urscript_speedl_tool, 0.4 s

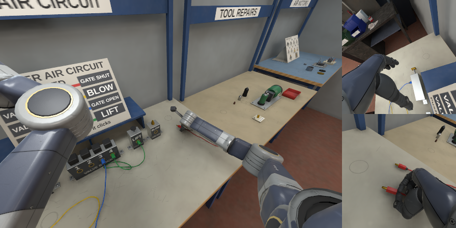R 73 603 595, -31 94 17, 59 5 81, 0, tips 18 37 106, 19 53 107, 7 44 65, -10 40 58, -21 39 53. L -549 268 240, -1 100 6, 64 -5 77, 96, tips 15 12 123, 21 -106 124, 4 -106 125, -13 -107 122, -28 -104 102. Base. Camera 601, 0 63 78, 100 0 0

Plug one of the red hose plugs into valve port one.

speedl(in_tool([0.050, -0.067, -0.138, 0.02, 0.00, 0.05]), a=5) # right
rq_move(255) # right
set_thumb([-0.002, -0.011, 0.009]) # right
set_index([-0.002, 0.009, 0.009]) # right
set_middle([0.000, 0.003, -0.005]) # right
set_ring([0.000, 0.001, -0.002]) # right
set_little([-0.002, 0.004, -0.005]) # right
speedl(in_tool([0.000, 0.001, 0.000, 0.00, 0.00, 0.00]), a=5) # left
rq_move(0) # left
set_thumb([0.000, 0.000, 0.000]) # left
set_index([0.000, 0.000, 0.000]) # left
set_middle([0.000, 0.000, 0.000]) # left
set_ring([0.000, 0.000, 0.000]) # left
set_little([0.000, 0.000, 0.000]) # left
set_base([0.000, 0.000, 0.000])
